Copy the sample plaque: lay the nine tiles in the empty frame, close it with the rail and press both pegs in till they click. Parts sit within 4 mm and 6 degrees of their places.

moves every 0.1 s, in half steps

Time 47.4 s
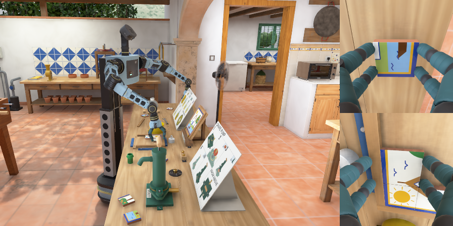C517 R481668662518598502402518491064t519461631i519542631m481541631r481461631e406572662 L545661895500600500600500510052t519533631i519465631m481465631r481534631e481568884

L456418459500556500500
Ri500497500 L434424436499574502500
Rm500497500 L415446414499586502500
Ri500496500 L406470401499592502500
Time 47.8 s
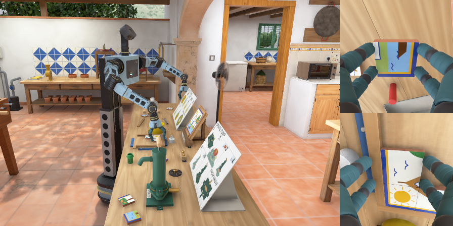C517 R481668662518598502402518491065t519461631i519542631m481542631r481461631e406572662 L536650886501600501596499472052t519533631i519465631m481465631r481534631e468560896

Ri500495500m500496500 L404486391499592502500
L406492385497592503500
Ri500495500m500495500 L412492382497592503500
Ri500494500 L417490379497592503500
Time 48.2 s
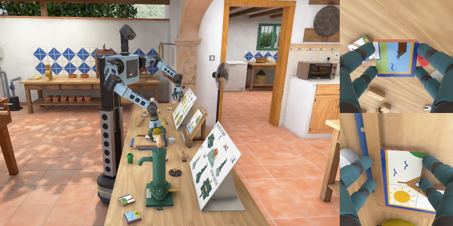C517 R481668662518598502402518492064t519461631i519541631m481541631r481461631e406572662 L518648863501600501560500420052t519533631i519465631m481465631r481534631e461558900

L422488375499592502500
L425486372499592502500
Ri500494500m500495500 L426486371500592503500
L429486371500594503500e558508466
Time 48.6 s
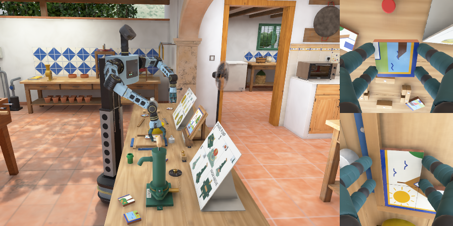C517 R481668662518598502402518492064t519461631i519541631m481541631r481461631e406572662 L507646843501600501515500401052t519533631i519465631m481465631r481534631e464559898

Ri500493499m500494499 L431486372499592502500e569504454
L431484372499592502500
L429484374499592502500
L431484372499592502500
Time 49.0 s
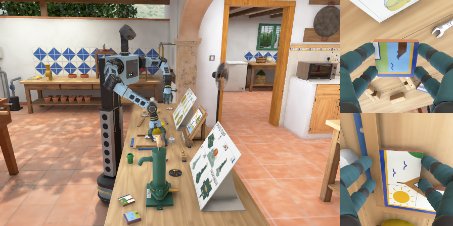C517 R480668662518598502402518492062t519461631i519540631m481539631r481461631e406572662 L495643820501600501459501409052t519533631i519465631m481465631r481534631e478560888

Ri500494500m500495500 L431486372499592502500
L431486372499592502500e581506377
L431486372499592502500e573500365
L431484372499590502500
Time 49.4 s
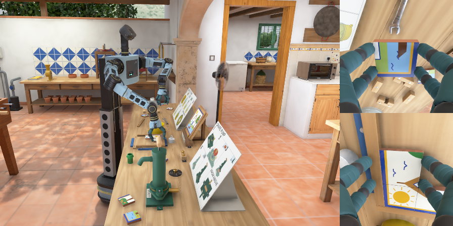C517 R480668662518598502402518492063t519461631i519540631m481540631r481461631e406572662 L482640793501600501412501452052t519533631i519465631m481465631r481534631e493561868

L431484372500590503500
L431484372499590502500
L434486377497588503500
Ri500493501m500495501 L437486386497582503500
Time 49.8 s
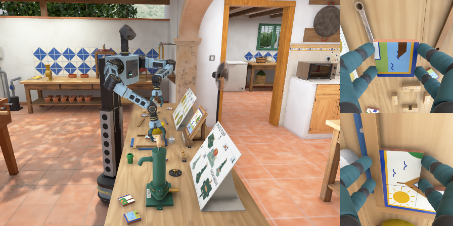C517 R480668662518598502402518492062t519461631i519540631m481540631r481461631e406572662 L471638771501600501400500505052t519533631i519465631m481465631r481534631e500562841

L446488403499568502500
R503498503 L459490425497554500500
Ri500493500 L474494457497532500500
Rm500495500 L490496481
